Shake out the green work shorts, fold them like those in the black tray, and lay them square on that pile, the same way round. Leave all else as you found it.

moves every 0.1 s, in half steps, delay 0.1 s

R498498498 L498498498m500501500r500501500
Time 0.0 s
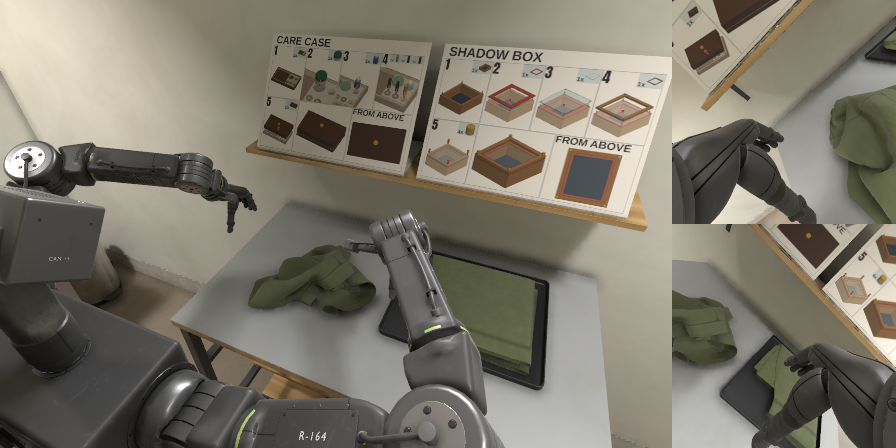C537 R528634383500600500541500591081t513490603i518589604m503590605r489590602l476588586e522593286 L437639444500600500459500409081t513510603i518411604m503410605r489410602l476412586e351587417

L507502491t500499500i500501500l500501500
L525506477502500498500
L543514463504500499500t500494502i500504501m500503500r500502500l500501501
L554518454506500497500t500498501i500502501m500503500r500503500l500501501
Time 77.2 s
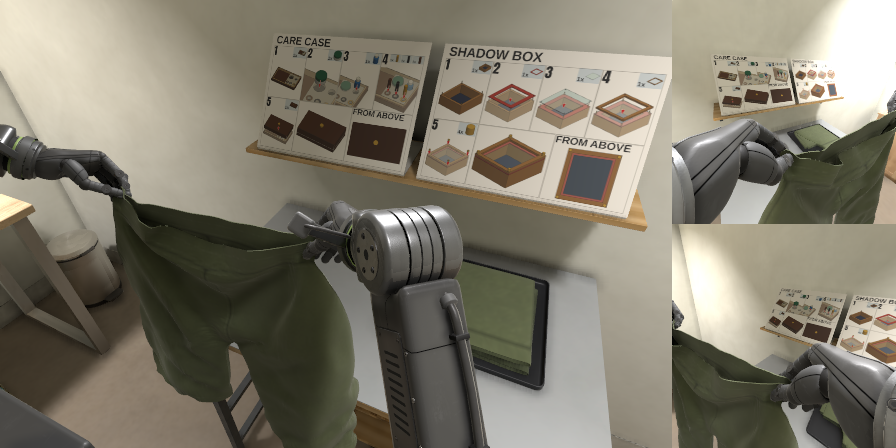C537 R490583342445580522518486597000t514535606i519545606m503540607r490538602l476540592e514608259 L410583377558573464442506419000t518453599i518445606m504453604r489456602l477454592e307594377

R506598497486490484500 L507598495504506519500
R506600497486490484500 L507602495506508519500
R504602497486492486500 L507602495506508519500
R502602496488494484500 L504602497508506517500
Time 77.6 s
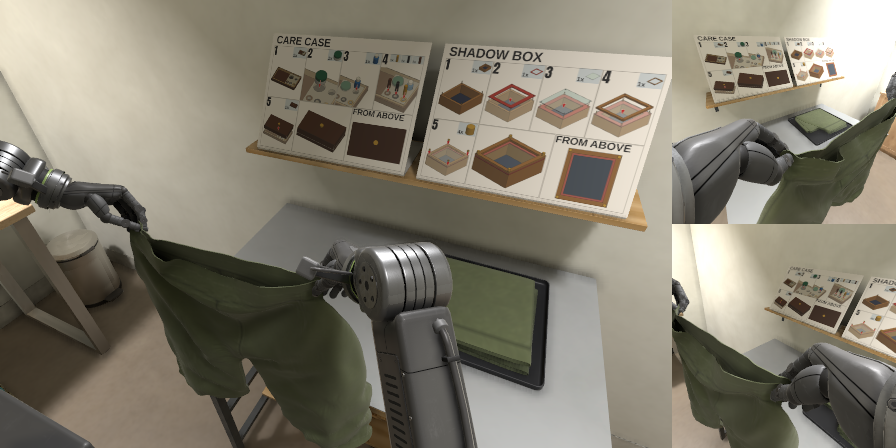C537 R492601341451586513512492599000t514535606i519545606m503540607r490538602l476540592e515614256 L412601377548580464438502422000t518453598i518445606m504453604r489456602l477454592e306598379

R502602498490498485500 L502602496508504517500e501518508
R502602498492502483500 L502602498510502515500
R502602500492504483500 L504602499512500516500
R502602502494504483500 L506604501512500516500
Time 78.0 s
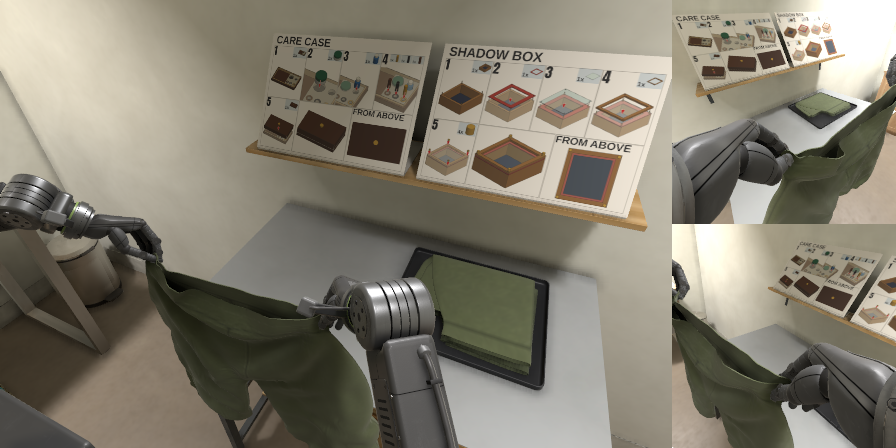C537 R493618341459591508511496599000t514535606i519545606m503540607r490538602l476540592e514620251 L413618377540585467437500423000t518453598i518445606m504453604r489456602l477454592e307601380

R501598504494504485500 L506598503510500513500
R502568502 L504570502509500511500
R500536500499502494500
hold
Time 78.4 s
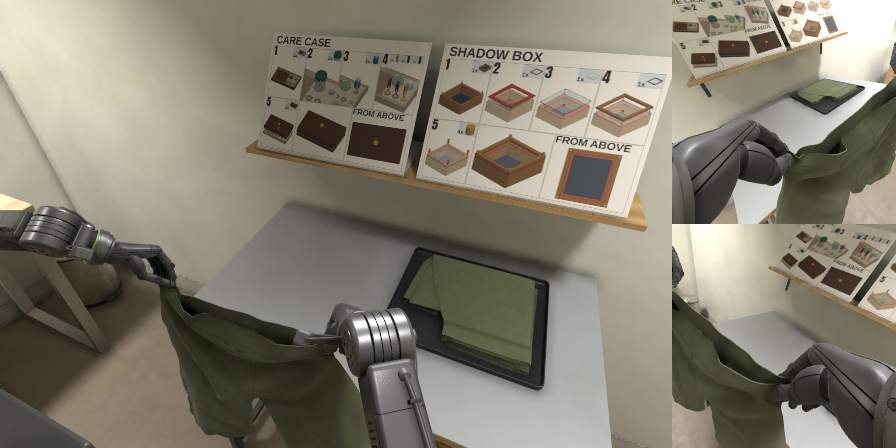C537 R494632342465593506513498599000t514535606i519545606m503540607r490538602l476540592e513623248 L414631378535590472437500422000t518453598i518445606m504453604r489456602l477454592e309604383

L496500498500500500500
hold
hold
hold
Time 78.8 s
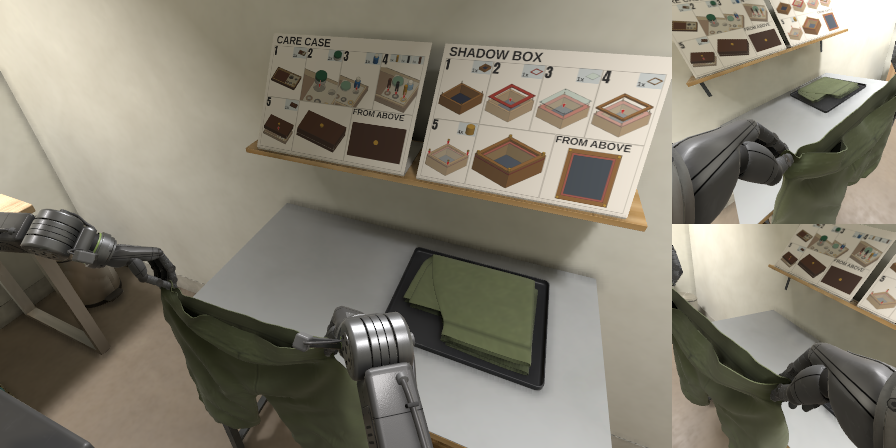C537 R494632342466594507513498599000t514535606i519545606m503540607r490538602l476540592e513623248 L413632378534590472437500422000t518453598i518445606m504453604r489456602l477454592e309604383

hold
L498500500
hold
hold
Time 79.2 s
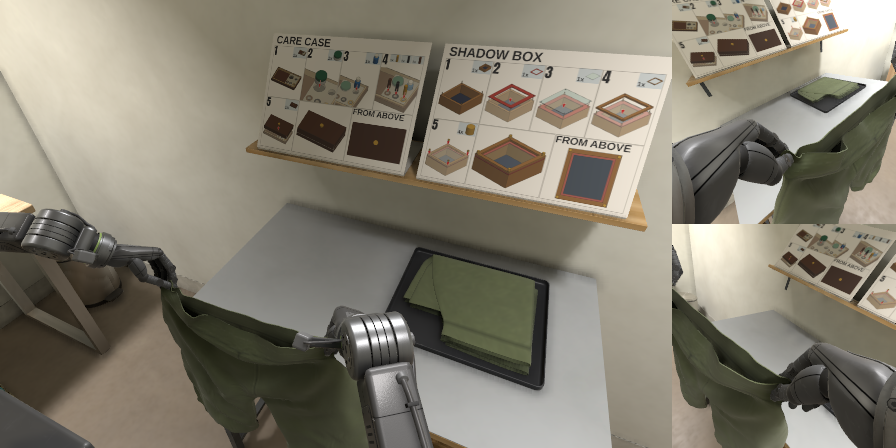C537 R494632342466594507513498599000t514535606i519545606m503540607r490538602l476540592e513623248 L413632378535590472437500422000t518453598i518445606m504453604r489456602l477454592e309604383

hold
R500530502499502496500 L500532502505500505500
R501564506495504489500 L503564504509500509500e517508512
R503592510494504485500 L505592507510500513500e524514517
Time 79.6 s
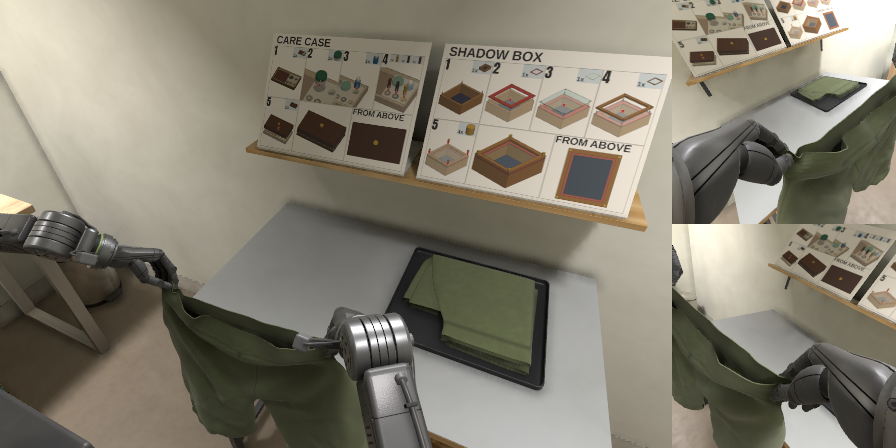C537 R494636342468594506514498599000t514535606i519545606m503540607r490538602l476540592e513624248 L414636378533591474437500422000t518453598i518445606m504453604r489456602l477454592e310605383

R504600513494504485500 L507600511510500515500
R504604515496502485500 L506604513510500513500
R506606519498502488500 L508606515510500513500
R507610523499502490500 L510608519511500511500
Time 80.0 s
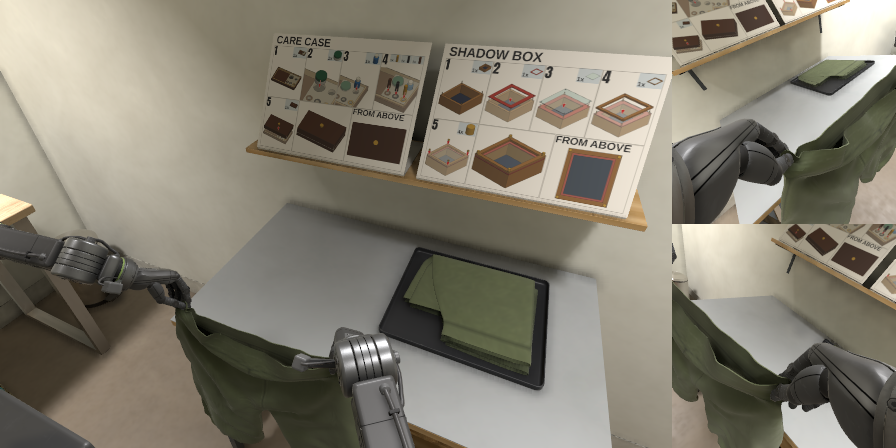C537 R495653345475597504516500599000t514535606i519545606m503540607r490538602l476540592e513626247 L415653381525594479437500422000t518453598i518445606m504453604r489456602l477454592e314609387

R510608530499500490500 L511608524511500511500e537542525
R514598536499500490500 L512598530511500511500e540536521
R515580540499500490500 L514582534511500511500e538530519
R518556547499500492500 L515556540509498509500e534520514
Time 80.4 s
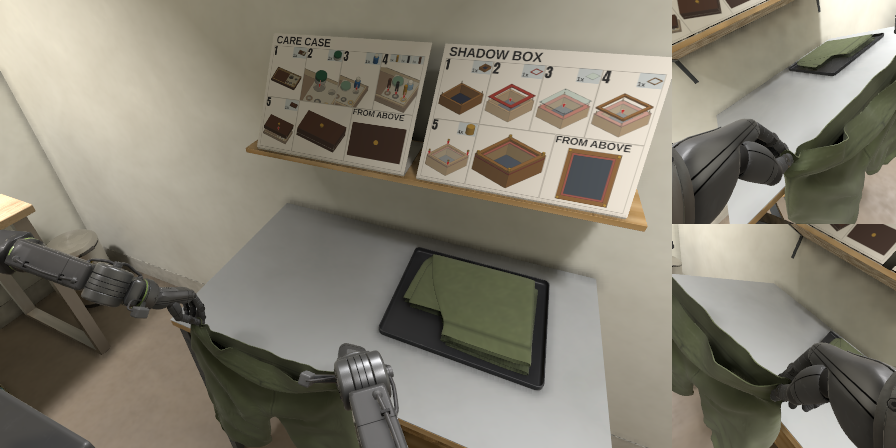C537 R498670351480598503516500599000t514535606i519545606m503540607r490538602l476540592e514625252 L417670386519597484437500423000t518453598i518445606m504453604r489456602l477454592e321615391

R519534553501498494500e516482563 L517534544505496507500e529512510
R522518565501496496500 L518520553504494502500e527504508
R525510574 L518512561502492500500
R528506582500496498500 L520508567502492500500
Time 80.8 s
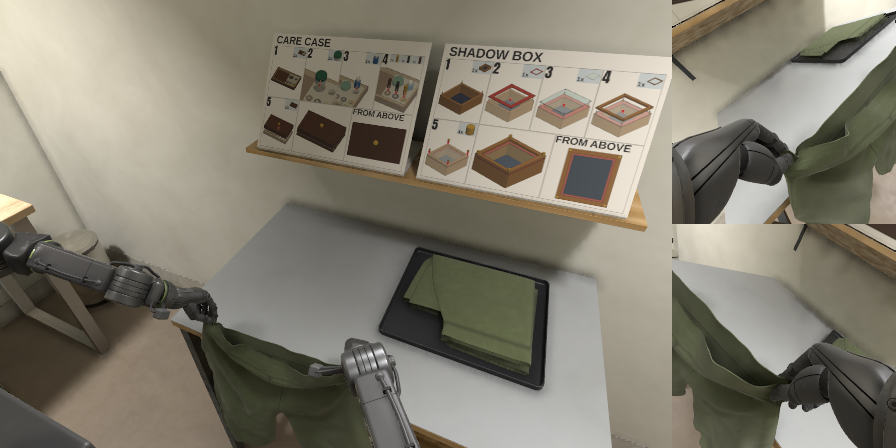C537 R502676361482598502514500599000t514535605i519545606m503540607r490538602l476540592e517622263 L421676394516598487439500421000t518453598i518445606m504453604r489456602l477454592e325617392

R527506586 L519506571500492500500
R525502588502496498500 L519502571500492500500
R524500584502496498500m502485490 L519500571500492500500
R522498579 L518498567502494498500
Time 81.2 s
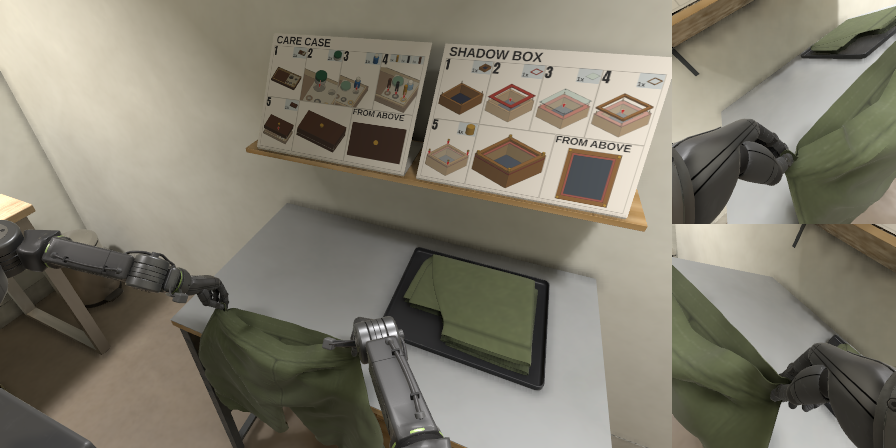C537 R506677375482598502512500599000t514535606i519545606m503540607r490538602l476540592e518620278 L424677406517598487442499418000t518453598i518445606m504453604r489456602l477454592e329618393

R521494573500498500500 L516496563502494498500
R519492569500498500500 L515492558e524494503
R518488567e487494573 L513490556
R516488565502498498500e485496571 L513486556
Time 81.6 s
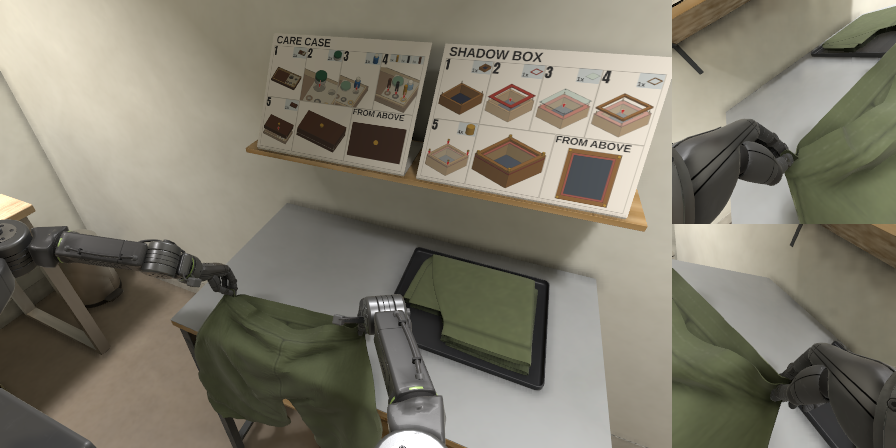C537 R510676387482598501510501599000t514535605i519545606m503540606r490538602l476540592e516620290 L428676416517598488444500417000t518453598i518445606m504454604r489456602l477454592e333617394

R516484563502498498500e483496568 L511484556500498500500
R515482560e482502566 L512482552
R513480558e480502566 L510480552
R513478556e478502566 L510478550502498500500
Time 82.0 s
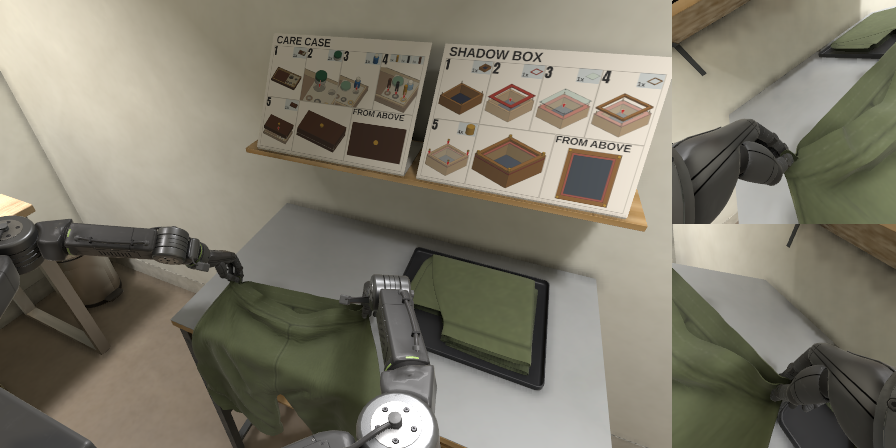C537 R513674398482598501509500600000t514535605i519545606m503540606r490538602l476540592e514619300 L430674425517598488445499416000t518453598i518445606m504454604r489456602l477454592e336616394

R513476556502498498500 L510476550
R511474554 L510474548
R511474554 L508474547500498500500
R511472554 L508474545
